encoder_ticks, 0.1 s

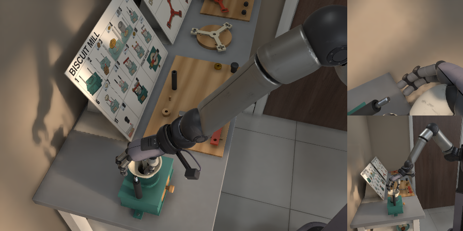R joints 143 18 -24 105 -7 16 8, 540 -409 184, 23 -10 -97, 84 -48 25, 37, tips 12 14 104, 20 64 105, 5 64 105, -8 34 55. Torso joints 846. Base. Camera 668 -31 893, -32 -52 -79, -85 53 -1
3680,2249,1772,3242,1974,2235,2138,37,12,14,104,20,64,105,5,64,105,-8,34,55,846,0,0,2048

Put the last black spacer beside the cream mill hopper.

3747,2237,1685,3309,2005,2261,2151,37,12,14,104,20,64,105,5,65,105,-8,34,54,845,0,0,2048
